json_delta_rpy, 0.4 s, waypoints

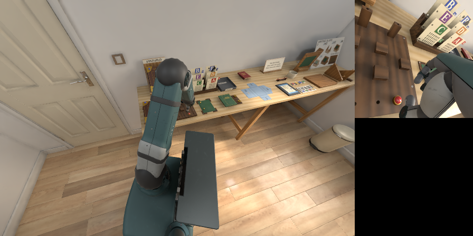R -50 -542 84, 1 1 -100, -23 -97 -1, 16, tips 17 25 106, 17 69 108, 6 44 74. Base. Head -82 52. Camera -50 98 774, 9 -61 -79, -99 -14 0

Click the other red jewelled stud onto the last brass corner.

{"arm": {"position": {"x": -8.9, "y": -0.5, "z": -72.0}, "rotation": {"roll": -0.4, "pitch": 0.4, "yaw": -0.8}, "thumb": {"thumb_x": 0.2, "thumb_y": -0.6, "thumb_z": 0.4}, "index": {"index_x": -0.4, "index_y": 0.2, "index_z": 0.0}, "middle": {"middle_x": 0.0, "middle_y": -0.1, "middle_z": -0.4}}, "head": {"pan": 0.1, "tilt": -0.1}}
